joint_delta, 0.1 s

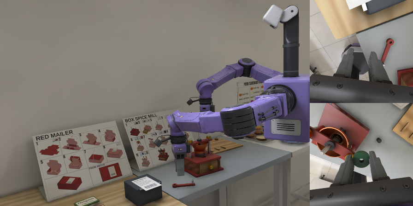R joints 116 18 67 98 88 88 31, 456 -8 206, 0 0 -100, 26 -96 0, 35. L joints 85 86 84 118 -66 -97 -81, 414 378 113, 0 0 -100, 60 -80 0, 34. Torso joints 829. Base. Camera -137 1360 568, 55 -82 -15, -84 -54 -7

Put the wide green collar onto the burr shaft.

R502410535423520530507490 B500500500
